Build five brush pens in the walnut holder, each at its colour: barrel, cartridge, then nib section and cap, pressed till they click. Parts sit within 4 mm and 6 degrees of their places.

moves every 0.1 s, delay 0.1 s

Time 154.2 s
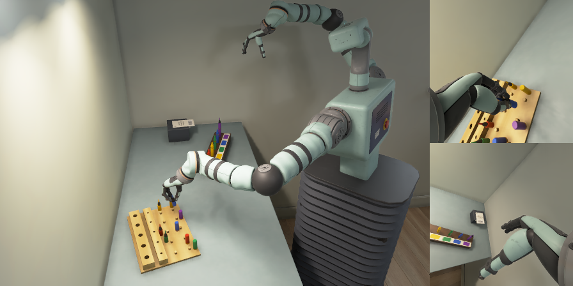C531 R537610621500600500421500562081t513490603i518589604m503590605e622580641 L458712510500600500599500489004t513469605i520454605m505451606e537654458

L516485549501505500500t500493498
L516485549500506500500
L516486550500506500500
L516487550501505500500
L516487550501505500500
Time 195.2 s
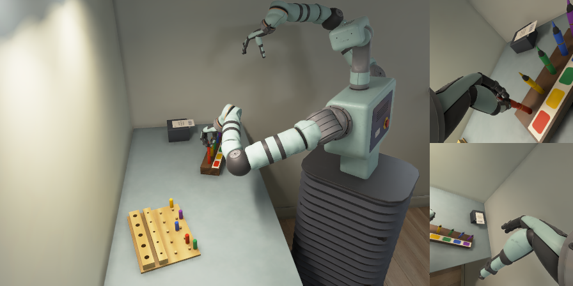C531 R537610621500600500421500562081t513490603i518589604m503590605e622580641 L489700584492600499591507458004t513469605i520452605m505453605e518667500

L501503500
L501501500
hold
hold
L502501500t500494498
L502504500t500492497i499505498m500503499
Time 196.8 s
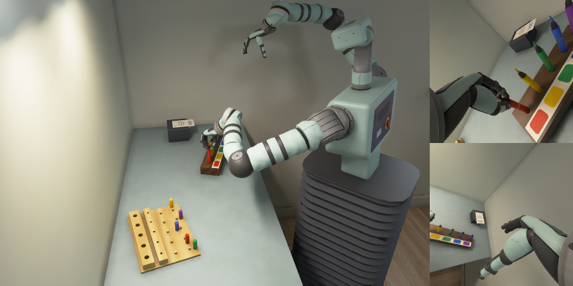C531 R538610621500600500421500562081t513490603i518589604m503590605e622580641 L489703584491600500590508458003t512469604i520453605m505454603e519670500

L501509499t501493498i500502499m500502500
L501505499t499500500i500500501m500501500
L501502500500500499500t500501500i500499500m500499500
L501500500t500502500i500499500m500498500
L502499499t500502500i500498499m500497500
L502497499t500504500i500497500m500497501
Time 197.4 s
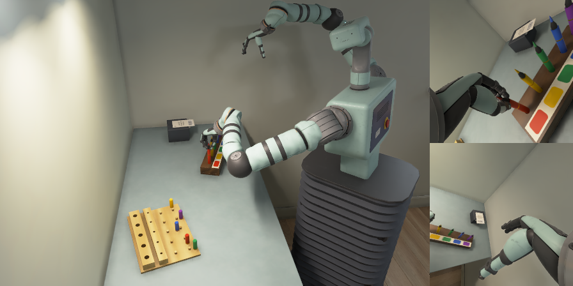C531 R537611621500600500421500562081t513490603i518589604m503590605e622580641 L489703584492600500590507458005t512470604i520452605m505454603e519669500

L502491500t500510500i500490500m500489501
L502484501t501510500i500488501m500487502
L502479500t501507500i500493500m500491501
L501477497m500497501
L497482486500497500500
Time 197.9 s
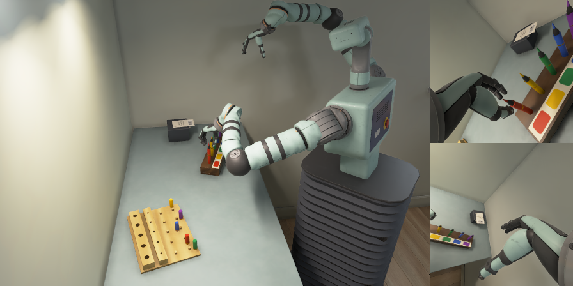C531 R537610621500600500421500562081t513490603i518589604m503590605e622580641 L489698583492600500590507458027t513480604i520441605m505441605e518667500

L494492473500495499500
L491500462500493499500
L489505456500492499500
L488508454500491499500
L488509454500491499500
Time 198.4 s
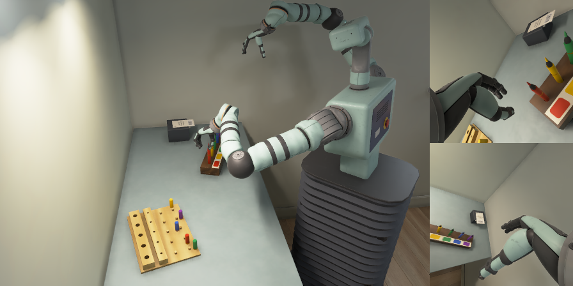C531 R537610621500600500421500562081t513490603i518589604m503590605e622580641 L484695568493600499594506467028t513481604i520441605m505441605e520661486

L489510454500491499500
L489511454500492499500
L489511454500492499500
L489512455500491499500
L488512455500491499500
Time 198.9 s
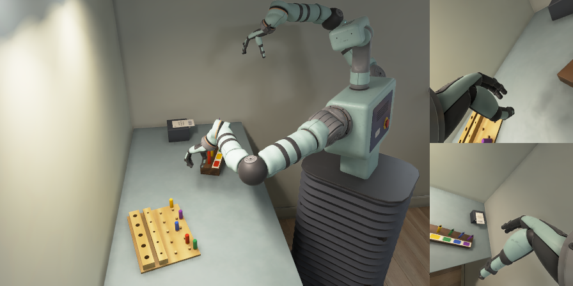C531 R537610621500600500421500562081t513490603i518589604m503590605e622580641 L477701542496600499598504483028t513481604i520441605m505441605e528654468

L489513455500491499500
L489514455500491499500
L489514455500492499500
L489515455500492499500
L490515458500491499500
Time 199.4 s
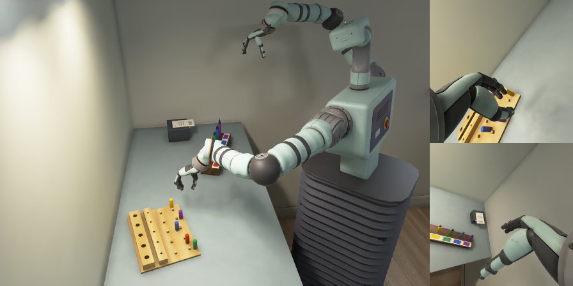C531 R537610621500600500421500562081t513490603i518589604m503590605e622580641 L469710517499600500600501499028t513481604i520441605m505441605e535645458

L493515467500492499500
L495513478500495500500
L498507489
L501502496499499500500
L502499498
